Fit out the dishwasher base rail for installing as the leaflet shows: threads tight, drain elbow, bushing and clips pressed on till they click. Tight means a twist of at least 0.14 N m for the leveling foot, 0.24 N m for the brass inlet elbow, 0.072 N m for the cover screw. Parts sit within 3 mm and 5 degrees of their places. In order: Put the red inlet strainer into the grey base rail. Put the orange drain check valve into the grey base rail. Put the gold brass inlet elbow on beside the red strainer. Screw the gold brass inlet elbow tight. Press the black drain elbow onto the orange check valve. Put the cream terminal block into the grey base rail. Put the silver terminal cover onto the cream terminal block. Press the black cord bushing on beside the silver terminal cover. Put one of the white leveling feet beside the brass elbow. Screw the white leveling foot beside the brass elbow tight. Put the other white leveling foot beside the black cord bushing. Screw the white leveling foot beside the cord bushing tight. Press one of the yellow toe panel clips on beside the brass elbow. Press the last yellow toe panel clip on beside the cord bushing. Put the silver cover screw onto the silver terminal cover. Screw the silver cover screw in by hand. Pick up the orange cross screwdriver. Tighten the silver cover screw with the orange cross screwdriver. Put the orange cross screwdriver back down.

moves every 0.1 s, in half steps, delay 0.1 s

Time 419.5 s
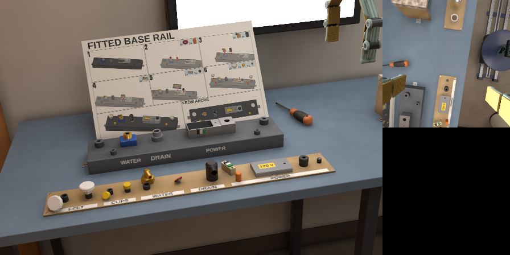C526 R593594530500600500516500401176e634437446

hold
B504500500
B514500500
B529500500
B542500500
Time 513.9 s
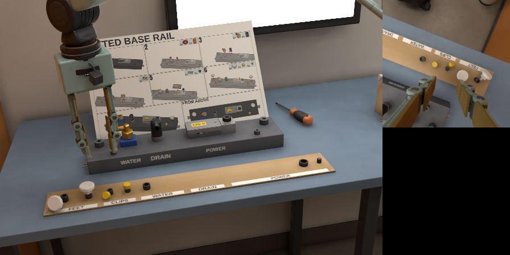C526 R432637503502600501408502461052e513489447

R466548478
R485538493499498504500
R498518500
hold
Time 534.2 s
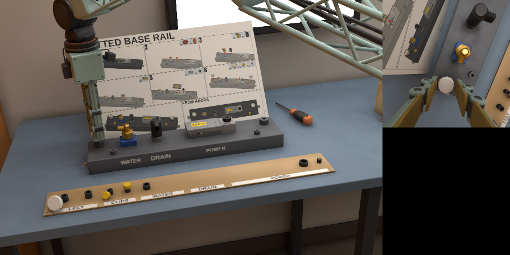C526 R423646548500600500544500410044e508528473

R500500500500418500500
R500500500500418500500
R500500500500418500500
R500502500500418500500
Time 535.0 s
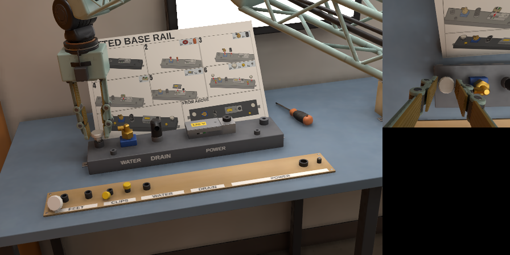C526 R423646548500600500600500504044e508529473

hold
R500500500500502500485
hold
hold
hold
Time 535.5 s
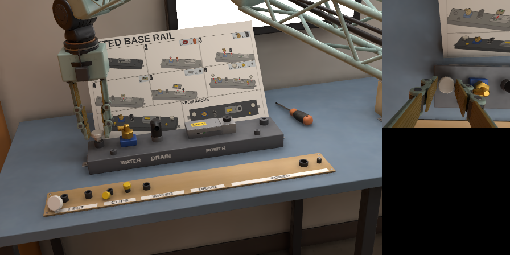C526 R423646548500600500600500505040e508529473

hold
hold
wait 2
R500500500500534500500
R500500500500568500500
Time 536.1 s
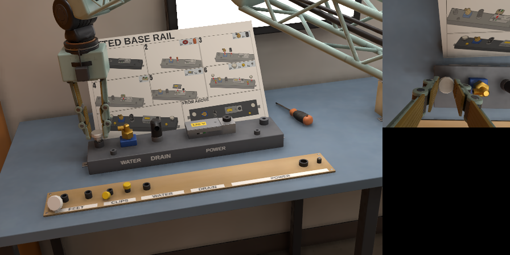C526 R423646548500600500600500502036e508529473

R500500500500584500500
R500500500500584500500
R500500500500582500500
R500500500500582500500
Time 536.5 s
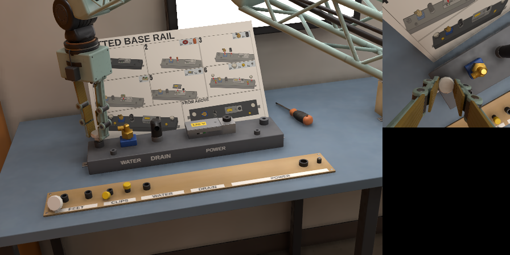C526 R423646548500600500583500444036e508529474

R500500500500582500500
R500500500500582500500
R500500500500584500500
R500500500500584500500
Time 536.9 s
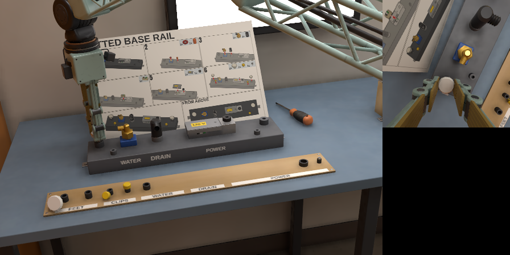C526 R423647548500600500536500407036e508529474

R500500498500582500500
R500500498500582500500
R500500498500582500500
R500500498500584500500
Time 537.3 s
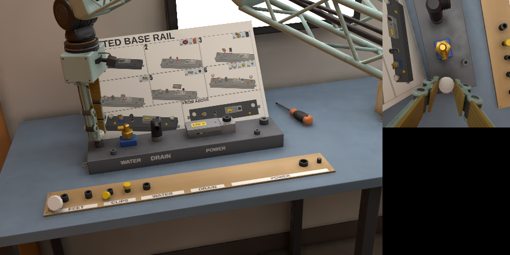C526 R423647548500600500475500403036e508528474

R500500498500584500500
R500500498500582500500
R500500498500582500500
R500500498500582500500
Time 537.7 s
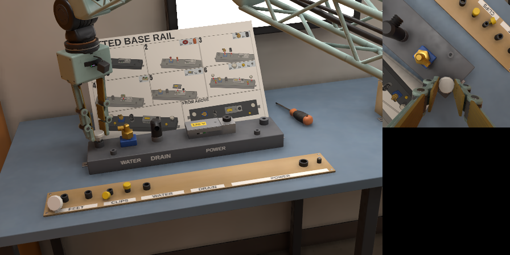C526 R423647548500600500423500436036e508528474

R500500498500584500500
R500500498500582500500
R500500498500582500500
R498500498500582500500
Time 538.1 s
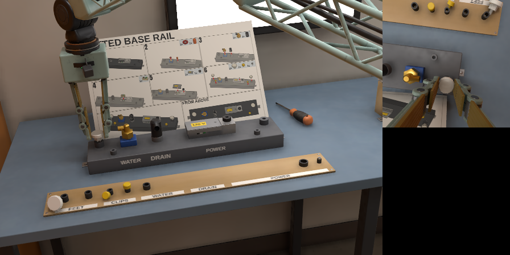C526 R423647548500600500400500492036e508528473

R498500498500584500500
R498500498500584500500
R498500498500582500500
R498500498500582500500
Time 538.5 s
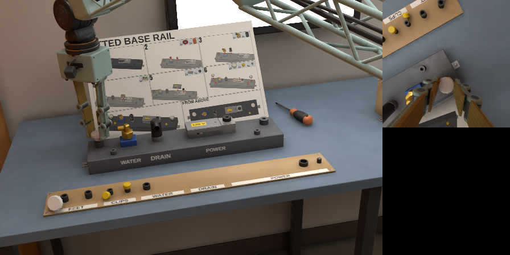C526 R423647548500600500415500552036e508528473

R498500498500582500500
R498500498500582502500
R498500498500584502500
R498500500500584500500
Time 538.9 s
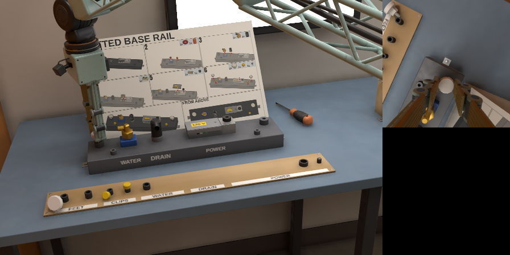C526 R423647548500600500461500592036e508528473

R498500500500582500500
R498500500500582502500
R498500500500582502500
R498500500500572500510
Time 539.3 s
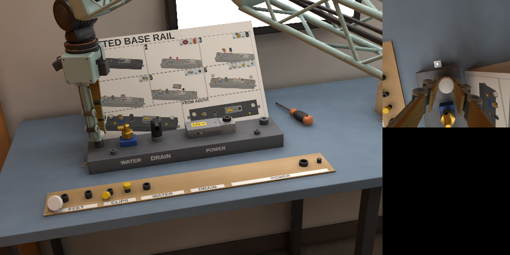C526 R423647548500600500521500598036e508528473

R498500500500542500508
hold
hold
hold
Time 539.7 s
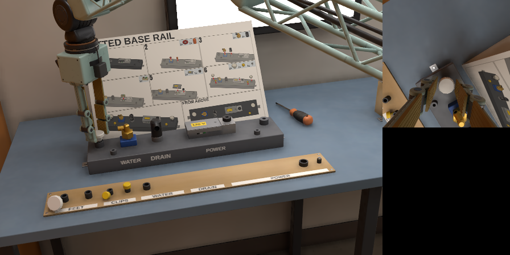C526 R423647548500600500546500589044e508529473

hold
R500500500500490500500
R500500500500460500500
R500500500500430500500
R500500500500416500500
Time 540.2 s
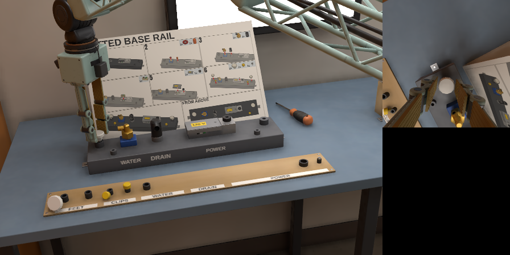C526 R423647548500600500535500594044e508529473

R500500500500416500500
R500500500500418500500
R500500500500418500500
R500500500500418500500
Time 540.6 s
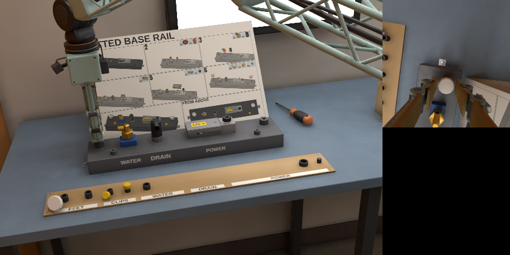C526 R423647548500600500474500597044e508528473

R500500500500418500500
R500500500500416500500
R500500500500416500500
R500500500500418500500
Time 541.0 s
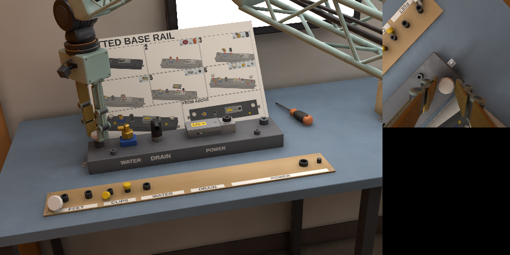C526 R423647548500600500423500563044e508528473

R500500500500418500500
R500498500500418500500
R500500500500418500500
R500500500500418500500
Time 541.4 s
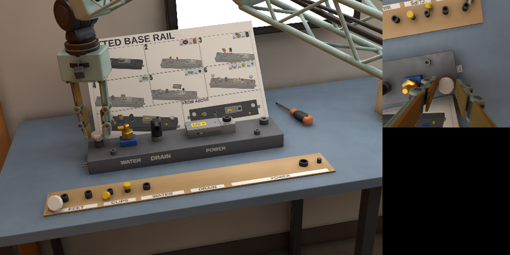C526 R423647548500600500400500507044e508528473

R500500500500418500500
R500500500500416500500
R500500500500416500500
R500500500500418500500
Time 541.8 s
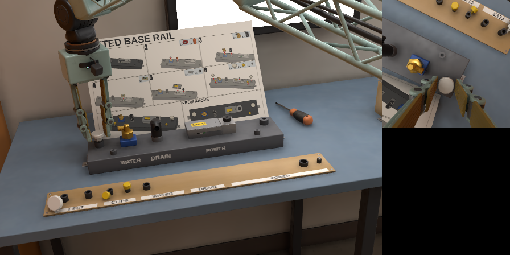C526 R423647548499600500415499447044e508528474

R500500500500418500500
R500500500500418500500
R500502500500418500500
R500500500500416500500
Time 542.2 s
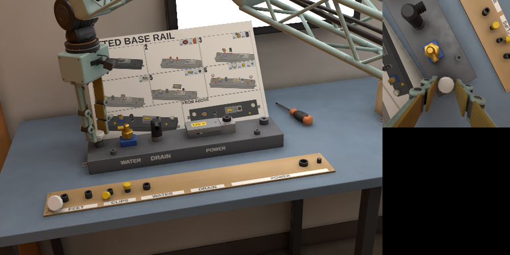C526 R423647548500600500461499408044e508529474

R500500500500416500500
R500500500500418500500
R500500500502418500500
R500500500502418500500
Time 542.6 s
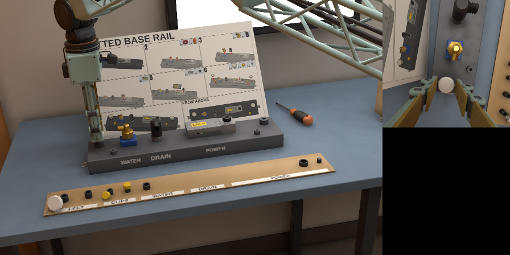C526 R423647548500600499522499402044e508529474

R500500498500418500500
R500500500500418500500
R500500500500418500500
R500498500500416500500
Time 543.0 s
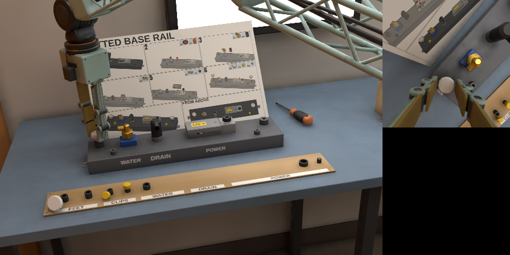C526 R423647548500600500575500433044e508529474

R500502500500416500500
R500500500500418500500
R500500500500434500500
R500500500500466500500
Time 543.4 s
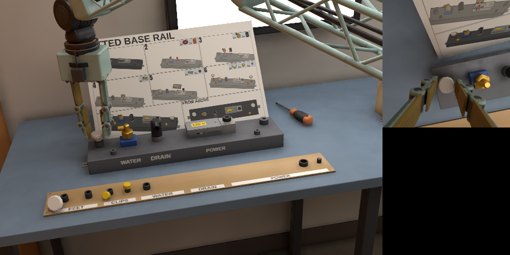C526 R423647548500600500599500489044e508529474

hold
hold
R500500500500500500485
hold
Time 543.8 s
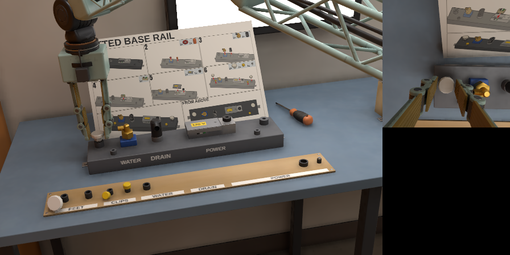C526 R423647548500600500600500505044e508529474

hold
hold
hold
hold
hold
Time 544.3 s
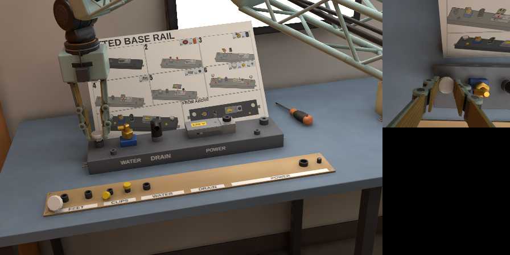C526 R423647548500600500600500505036e508529474

R500500500500502500504
hold
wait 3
R500500500500534500500
R500500500500568500500
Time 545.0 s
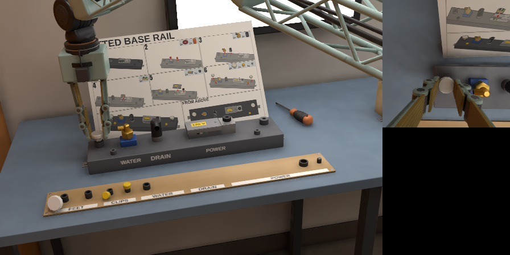C526 R423647548500600500600500504036e508529474

R500500500500582500500
R500500500500582500500
R500500500500582500500
R500500500500584500500
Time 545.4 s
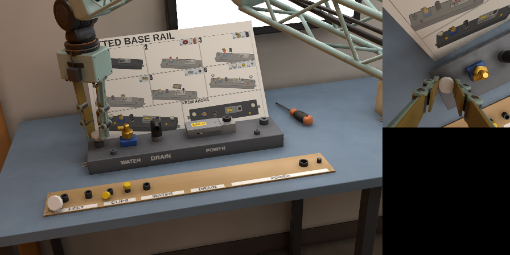C526 R423647548500600500587500451036e508528474

R500500500500584500500
R500500500500582500500
R500500500500582500500
R500500500500584500500
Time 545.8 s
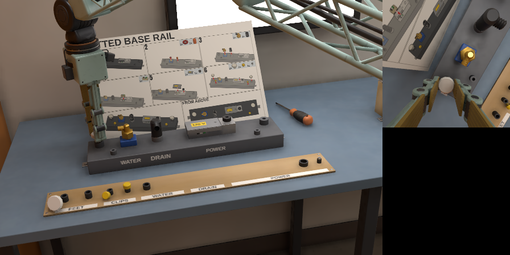C526 R423647548500600500543500410036e508528474

R500500500500584500500
R500500498498582500500
R500500498498582500500
R500500498500582500500
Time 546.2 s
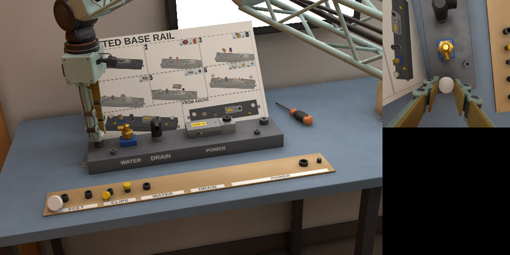C526 R423647548500600500482500402036e508528474

R500500498500582500500
R500500498498582500500
R500500498498584500500
R500500498500584500500
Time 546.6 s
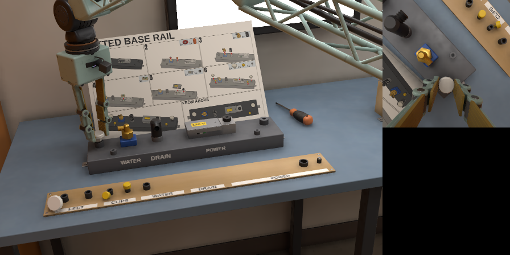C526 R423647548500600500428500430036e508528474

R500500498500584500500
R500500498500582502500
R500500498498582502500
R500500498498582500500
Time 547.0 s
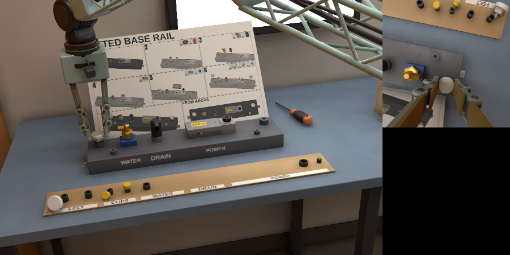C526 R423647548500600501401500485036e508528473

R498500498498584500500
R498500498500584502500
R498500498500582502500
R498500498500582500500
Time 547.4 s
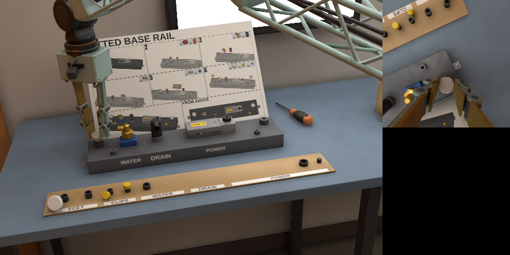C526 R423647548500600500411500546036e508529474

R498500498500582500500
R498500498500582502500
R498500498500582502500
R498500500500584500500
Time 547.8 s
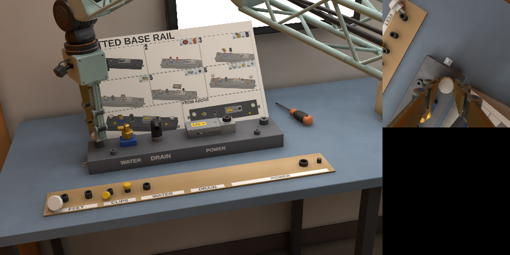C526 R423648548500600500453500588036e508529474

R498500500500584500500
R498500500500584502500
R498500500502582502500
R498500500500572500510
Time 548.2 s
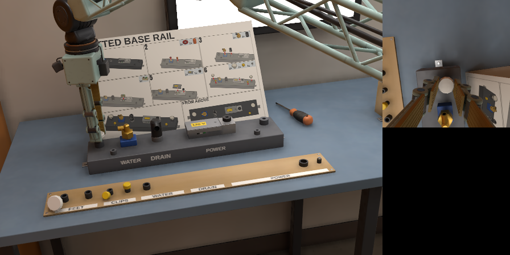C526 R423648548500600500514500599036e508529474

R498500500500542500508
hold
hold
R500502500500488500500
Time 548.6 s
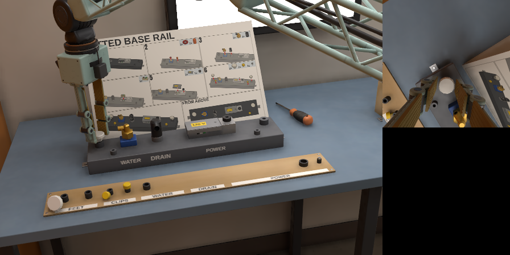C526 R423647548500600500547500588044e508529474

R500500500500458500500
R500500500500430500500
R500500500500418500500
R500500500500418500500
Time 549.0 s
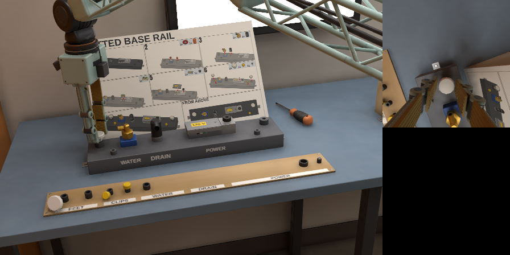C526 R423648548500600500520500598044e508529474

R500500500500418500500
R500500500500418500500
R500500500500418500500
R500500500500418500500
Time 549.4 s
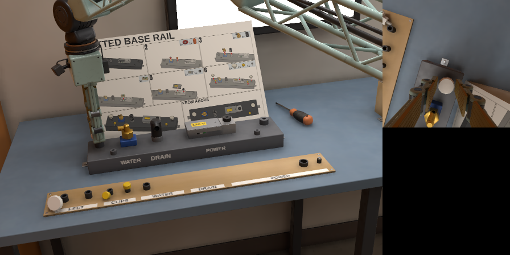C526 R423648548500600500460500592044e508529473

R500500500500418500500
R500500500500418500500
R500500500500418500500
R500500500500418500500
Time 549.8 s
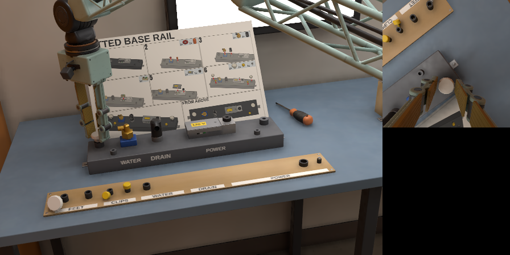C526 R423648548500600500414500552044e508529473

R500500500500418500500
R500500500500418500500
R500500500500418500500
R500500500500418500500
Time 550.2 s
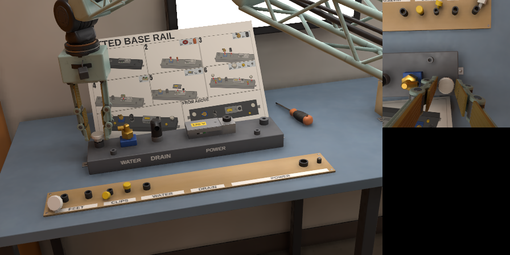C526 R423648548500600500400500493044e508528474

R500500500500418500500
R500500500500420500500
R500500500500420500500
R500500500500418500500
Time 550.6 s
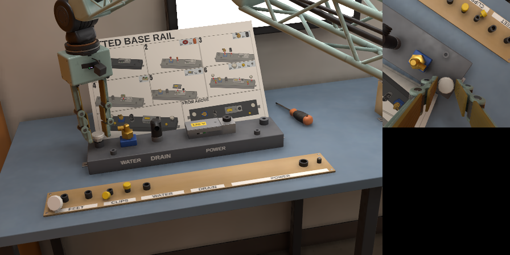C526 R423648548500600500423500437044e508529474

R500500500500418500500
R500500500500418500500
R500500500500418500500
R500500500500418500500
